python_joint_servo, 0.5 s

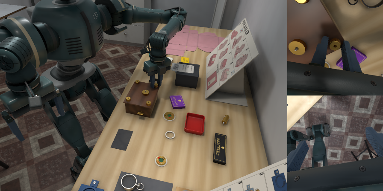R joints -10 114 22 122 -64 86 -142, 341 -339 218, 0 0 -100, 0 -100 0, 110. L joints 83 49 -86 124 -94 91 -126, 363 164 83, 0 0 -100, 35 94 0, 27. Torso joints 336. Base. Camera 804 -472 646, -48 60 -63, 77 64 2
right.servo_j([-0.182, 1.996, 0.379, 2.127, -1.124, 1.495, -2.482])
right.gripper.move(0.110)
left.servo_j([1.449, 0.853, -1.508, 2.168, -1.648, 1.590, -2.191])
left.gripper.move(0.027)
torso.move(0.336)
base.move(0.000, 0.000, 0.000)

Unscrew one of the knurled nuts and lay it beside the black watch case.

right.servo_j([-0.169, 2.006, 0.392, 2.114, -1.101, 1.515, -2.489])
left.servo_j([1.504, 0.856, -1.536, 2.170, -1.612, 1.580, -2.317])
left.gripper.move(0.008)
torso.move(0.327)
